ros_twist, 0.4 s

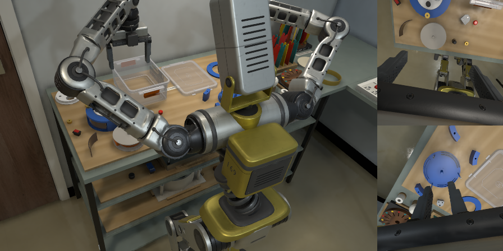R 389 -245 1076, 0 0 -100, 59 81 0, 28. L 369 231 1159, 0 0 -100, 1 -100 0, 110. Base. Camera -514 495 1705, 65 -37 -66, -44 -89 7

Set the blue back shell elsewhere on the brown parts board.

right_twist: {linear: {x: 0.038, y: -0.030, z: -0.175}, angular: {x: 0.01, y: -0.01, z: -1.31}}
right_gripper: {position: 0.028}
left_twist: {linear: {x: 0.000, y: 0.000, z: 0.000}, angular: {x: 0.00, y: 0.00, z: 0.00}}
left_gripper: {position: 0.110}
cmd_vel: {linear: {x: 0.000, y: 0.000}, angular: {z: 0.000}}
